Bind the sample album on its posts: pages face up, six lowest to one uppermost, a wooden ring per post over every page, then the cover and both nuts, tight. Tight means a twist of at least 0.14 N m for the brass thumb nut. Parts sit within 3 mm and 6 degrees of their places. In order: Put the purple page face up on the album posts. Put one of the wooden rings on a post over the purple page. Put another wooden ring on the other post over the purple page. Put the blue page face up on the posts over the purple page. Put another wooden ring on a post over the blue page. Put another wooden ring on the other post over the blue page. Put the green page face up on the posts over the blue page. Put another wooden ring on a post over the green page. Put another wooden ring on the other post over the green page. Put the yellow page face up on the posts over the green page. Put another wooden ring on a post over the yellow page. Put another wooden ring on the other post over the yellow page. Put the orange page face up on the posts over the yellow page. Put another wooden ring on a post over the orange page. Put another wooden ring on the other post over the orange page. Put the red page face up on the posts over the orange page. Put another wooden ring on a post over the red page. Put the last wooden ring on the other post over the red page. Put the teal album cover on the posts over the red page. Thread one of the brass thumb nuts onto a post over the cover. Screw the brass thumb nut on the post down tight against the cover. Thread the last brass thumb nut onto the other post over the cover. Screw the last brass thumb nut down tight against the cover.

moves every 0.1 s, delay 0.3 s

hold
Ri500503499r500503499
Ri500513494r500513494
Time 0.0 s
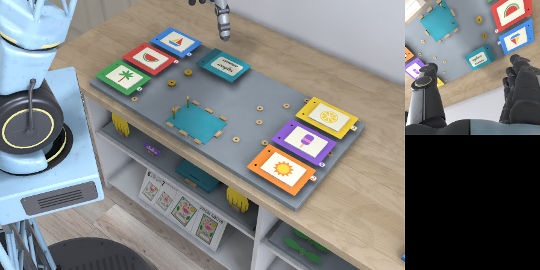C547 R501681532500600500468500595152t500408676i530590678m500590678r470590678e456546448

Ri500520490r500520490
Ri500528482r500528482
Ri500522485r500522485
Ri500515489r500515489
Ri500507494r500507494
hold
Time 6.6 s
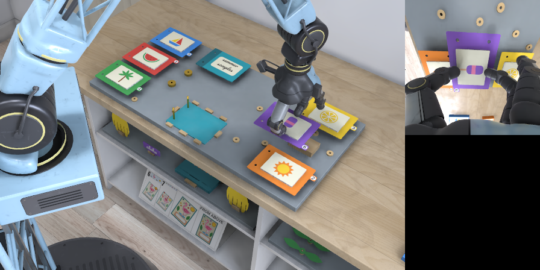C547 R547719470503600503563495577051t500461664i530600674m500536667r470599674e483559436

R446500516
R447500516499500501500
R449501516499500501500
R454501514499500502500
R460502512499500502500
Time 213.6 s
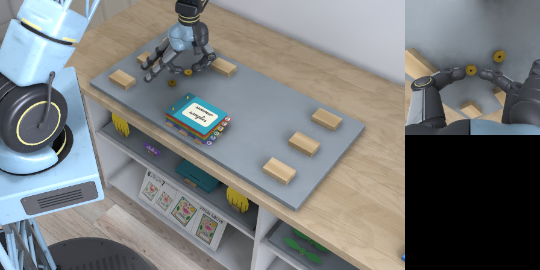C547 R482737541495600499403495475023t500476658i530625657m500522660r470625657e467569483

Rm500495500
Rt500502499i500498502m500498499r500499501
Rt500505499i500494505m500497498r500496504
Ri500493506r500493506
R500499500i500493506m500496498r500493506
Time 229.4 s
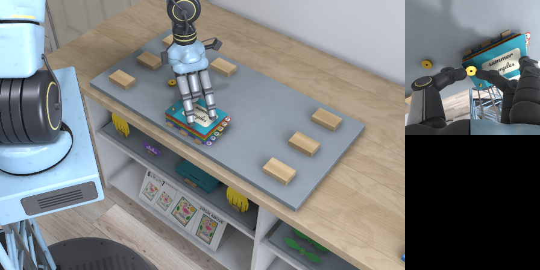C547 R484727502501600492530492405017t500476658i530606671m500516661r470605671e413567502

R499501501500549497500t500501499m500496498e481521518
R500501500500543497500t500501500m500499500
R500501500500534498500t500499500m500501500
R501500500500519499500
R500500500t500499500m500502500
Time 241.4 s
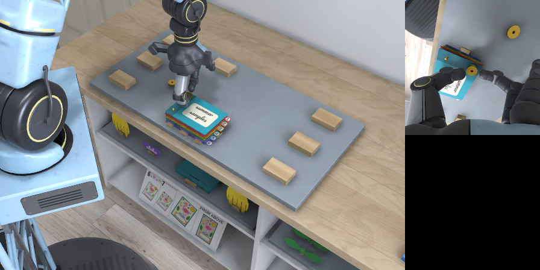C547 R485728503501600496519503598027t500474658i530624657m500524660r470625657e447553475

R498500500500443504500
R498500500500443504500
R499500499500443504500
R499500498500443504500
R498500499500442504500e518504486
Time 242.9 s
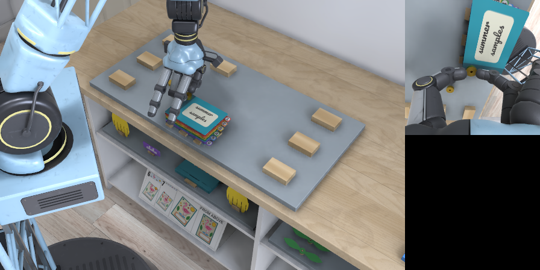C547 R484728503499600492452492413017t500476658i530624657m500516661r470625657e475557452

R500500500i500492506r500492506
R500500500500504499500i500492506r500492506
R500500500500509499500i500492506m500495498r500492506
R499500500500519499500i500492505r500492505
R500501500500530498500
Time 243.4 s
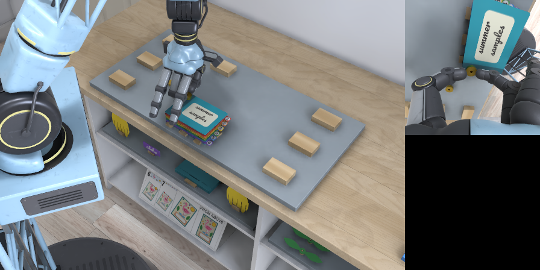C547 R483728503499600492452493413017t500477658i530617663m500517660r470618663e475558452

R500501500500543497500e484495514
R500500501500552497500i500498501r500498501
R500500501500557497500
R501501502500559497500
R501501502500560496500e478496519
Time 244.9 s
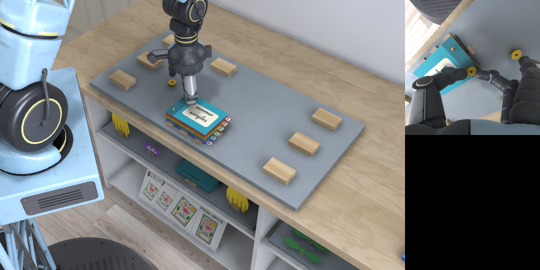C547 R484728504500600497493503600015t500477658i530605671m500516660r470606670e450553472

R500501497500558497500
R499501497499557497500
R499501497499557496500
R499501498499557496500
R498501498500556496500
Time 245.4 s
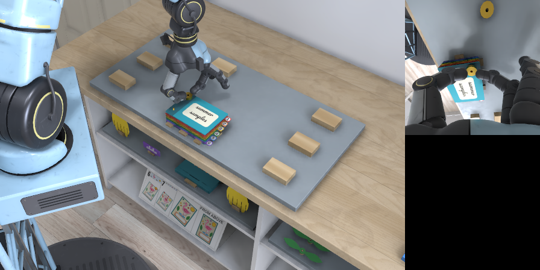C547 R485728503502600496585500553015t500478658i530605671m500516660r470606670e437555482

R499501499500555497500
R498501499500554497500e472515524
R498501499500553497500
R498501500500552496500
R499501500499552497500
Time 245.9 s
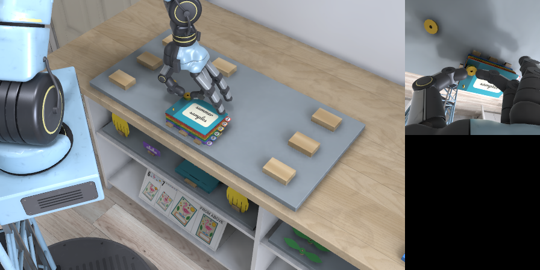C547 R484728502503600493590495456015t500478658i530605671m500516661r470606670e424560493

R499501500499551497500e475521524
R499501500500551497500
R499501500500550497500
R499501500500549497500e479522519
R499501501500548497500t500502499r500499501
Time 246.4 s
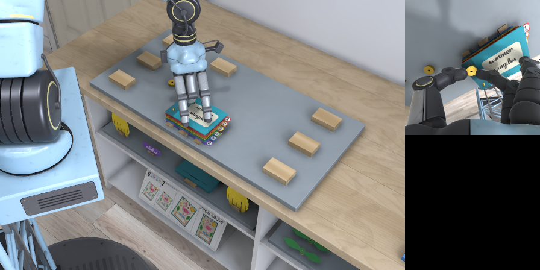C547 R484728502501600492517492402015t500478658i530605671m500516661r470606670e411569504

R499501501500544498500t500501500m500498499
R500501501500538498500t500499500m500501500r500500499e488517513
R500501500500525499500r500500499
Rt500499500m500501500r500501499
R500500499500502500500t500499500m500501500
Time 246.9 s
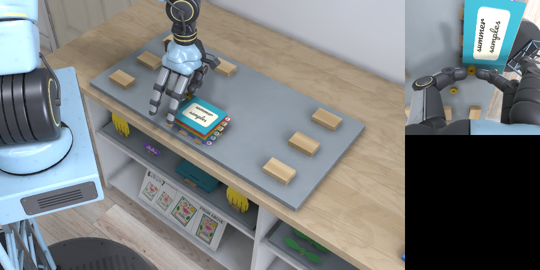C547 R483728503499600493436494424015t500477658i530605671m500516660r470606671e401579513

Rt500497500m500503500
R500500500t500494500i500503498m500507500r500503498
Rt500495500i500511493r500510494
Rt500498500i500513491r500511493
R500500499500495500500t500501500i500514490r500511492
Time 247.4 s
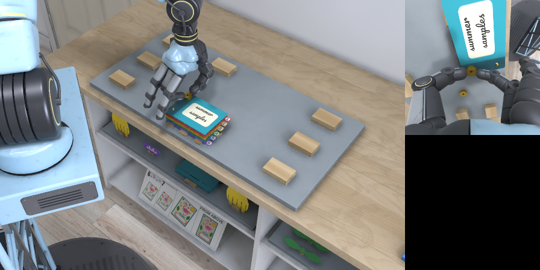C547 R483728503498600493420494440019t500476658i530605671m500518661r470606670e399582515

R500500499500483501500i500509493r500509493
R500500499500471502500i500506495r500507494e508489492
R500500499500460502500t500501500i500503497r500505496
R499500499500454503500i500502498
R500499498500451503500
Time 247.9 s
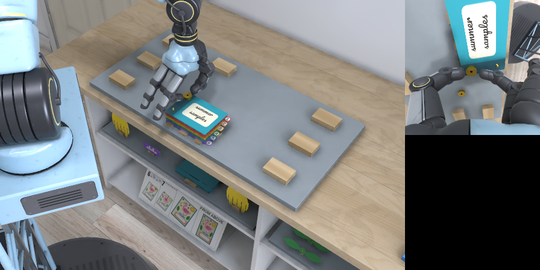C547 R483728503499600492426494433028t500473658i530621660m500524661r470620661e400580514

R501499498500450503500e517482484
R501500499500450503500
R501500499499450503500
R502499499500450502500
R501499499500449503500
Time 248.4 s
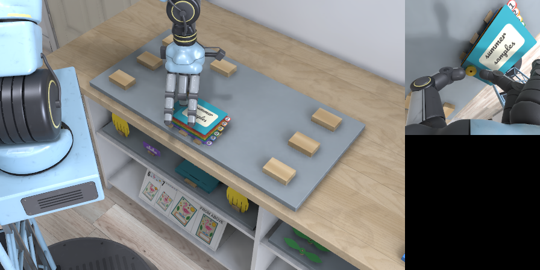C547 R484728502500600492498492400028t500473658i530624657m500524661r470625657e409571506

R501500500500448503500
R502500500500447503500
R501499500500446503500e524487479
R501499500500445504500
R501500501500445504500
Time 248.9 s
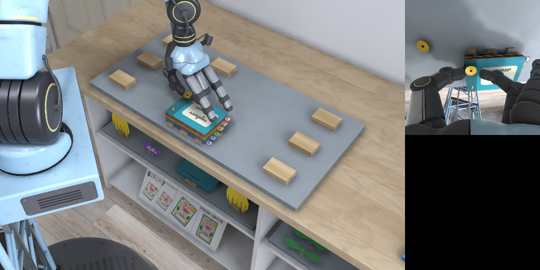C547 R484728502502600492578493438028t500473658i530624657m500524661r470625657e420562496

R501500501500444504500
R501500501500443503500
R500499502500443503500
R500500501500443504500e524495480
R500499501500443504500
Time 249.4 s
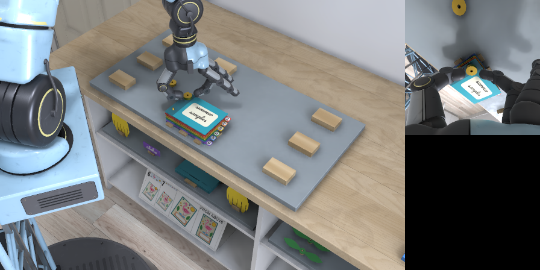C547 R485728503503600495595499532028t500473658i530624657m500524661r470625657e434556486

R500500501500443504500
R499500501500443504500
R499500501500443504500
R499500501500442504500e521500483
R499500500500442504500
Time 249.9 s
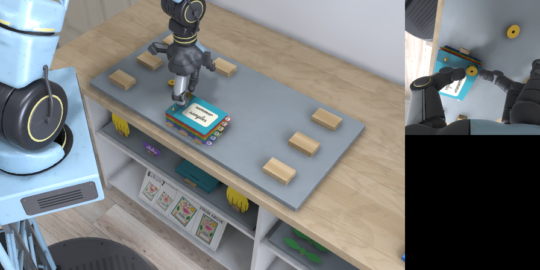C547 R485728504502600496521503598028t500473658i530624657m500524661r470625657e446554476

R499500499500443504500
R499500499500443504500
R498500499500443504500
R498500500500443504500e518503486
R499500499500443504500
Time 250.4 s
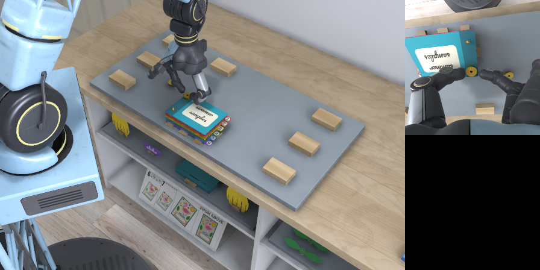C547 R484728504499600496426502567028t500473658i530624657m500524661r470625657e457554467

R499500499500442504500t500501500m500498500
R500500498500442503500t500505500m500494500
R500500498500444503500
R499500499500452503500m500494500
R500500499500463503500t500499500m500494500
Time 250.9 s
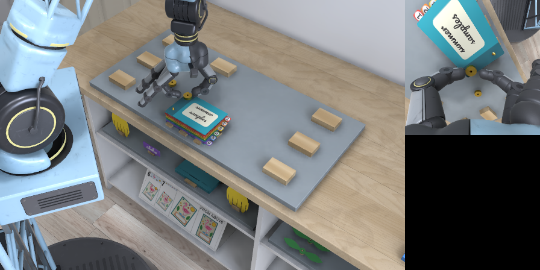C547 R483728503498600493405496471027t500474658i530624657m500524661r470625657e467555459

R499500499500479502500m500494500
Rt500499499m500499499
Rt500502499i500498502m500498498r500498502
Rt500504498i500495505m500497497r500493506
Rt500504499i500493506m500496498
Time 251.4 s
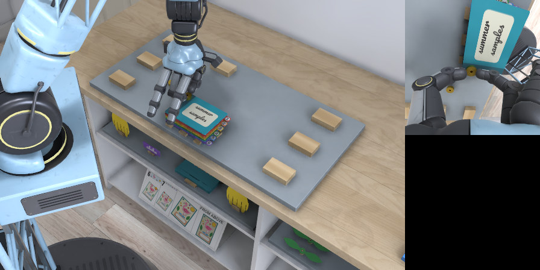C547 R483728503499600492451492413017t500476658i530624657m500516661r470625657e475558452

Ri500492506r500493506
R500500500500502500500i500493505r500493505
R500500500500506499500i500492506e495498506
R500500500500514499500i500492505
R499500500500524498500i500493505r500495503
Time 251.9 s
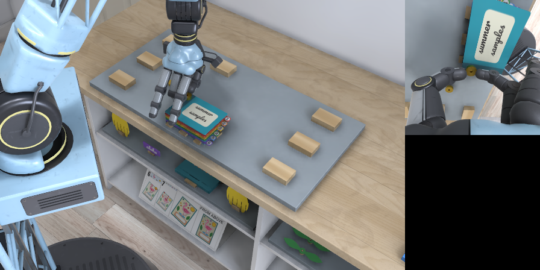C547 R483728503499600492451492413017t500476658i530617663m500516660r470618663e475558452

R500501500500535498500r500494504
R500501500500546497500i500497502r500494504
R501501501500552497500
R501500501500555497500e480496516
R501500501500555497500
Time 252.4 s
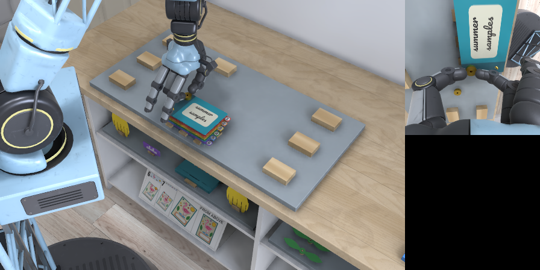C547 R483728503499600493426494433016t500477658i530608670m500516660r470610668e472556456

R501501500500555496500
R502501500500554496500
R502500500500554497500
R502501500500550497500t500501499m500498499
R502501499500541497500t500500499m500499500
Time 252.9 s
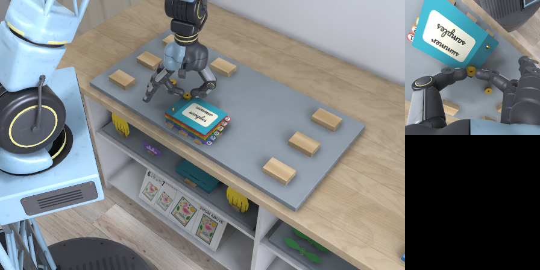C547 R483728504498600495403499523016t500477658i530605671m500516660r470606671e462554463

R501500499500527498500t500499500m500501500
R500500499500513499500
Rt500498500m500502500
hold
Rt500495500m500505500
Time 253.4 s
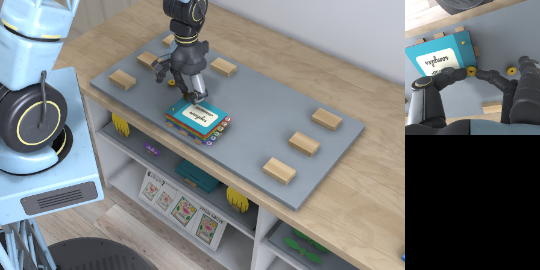C547 R484728504499600497447503585016t500477658i530605671m500516660r470606671e455553468

Rt500497500i500509494m500506500r500509494
R500500500500498501500t500499500i500514490r500514490
R500500500500482501500i500515489r500514489
R500500500500464502500i500511491r500510492e510501493
R499500499500454503500i500507495r500506495
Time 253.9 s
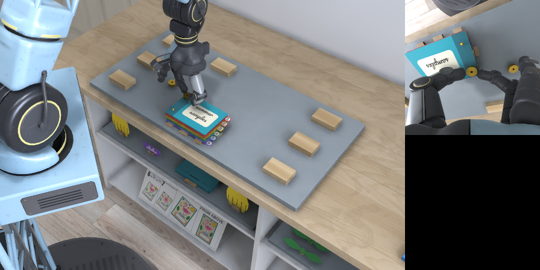C547 R484728504500600497450503587025t500473658i530607670m500521660r470607670e454553469

R499500500500455503500i500504497r500504497
R499500499500470502500i500502498
R499500500500487501500r500501499
hold
Ri500501499
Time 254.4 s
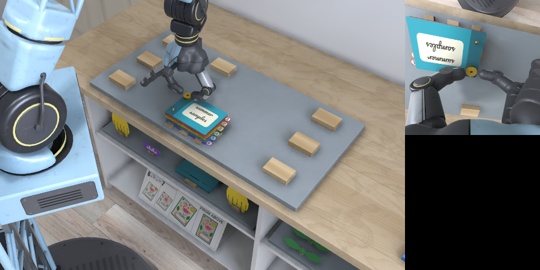C547 R484728504498600496411500545027t500474657i530624657m500524660r470623658e460554465

Rt500501500m500499500
Rt500505500m500496500
R501499499
Rm500496500
R500499500500501500500t500499500m500496500
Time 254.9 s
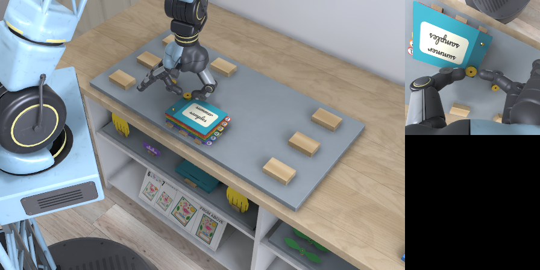C547 R483728504498600495406500535026t500474658i530625657m500523660r470624657e461554464

R500500500500504500500m500496500
R500500500500509499500t500498500m500496501
R500500500500520498500m500496500
R500500500500530498500t500502499i500499501m500498499r500499501
R502501500500542498500t500503499i500495504m500497498r500494505
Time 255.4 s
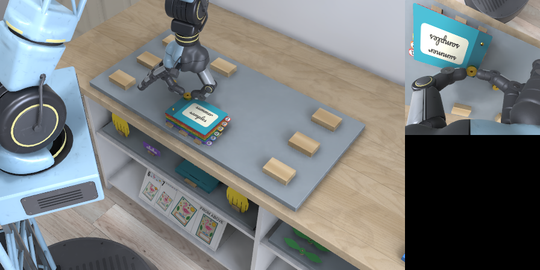C547 R484728504498600495408500538018t500476658i530625657m500518660r470624657e461554464

R502501499500550497500i500493506r500493506
R502500499500555496500t500504499i500492506m500496498r500492506
R501500499500555496500i500493506m500496499r500492506e477500518
R501500499500555497500i500492505r500492506
R501500498500554497500i500493505r500493505
